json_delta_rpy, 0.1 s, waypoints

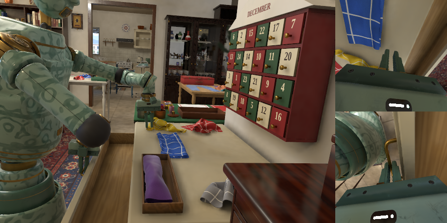R 273 -47 664, -6 1 -100, 100 1 -6, 8. L 537 140 805, 7 -1 -100, -100 1 -7, 12. Base. Camera 481 -964 1118, 12 97 -21, 99 -11 6

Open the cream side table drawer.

{"right": {"position": {"x": -16.0, "y": -0.9, "z": -1.4}, "rotation": {"roll": -0.2, "pitch": -0.2, "yaw": 0.0}, "grip": 0.00}, "left": {"position": {"x": -0.1, "y": -0.4, "z": -0.6}, "rotation": {"roll": -0.1, "pitch": -0.2, "yaw": 0.5}}, "base": {"forward": 0.4, "left": -0.3, "turn_left": 0.0}}
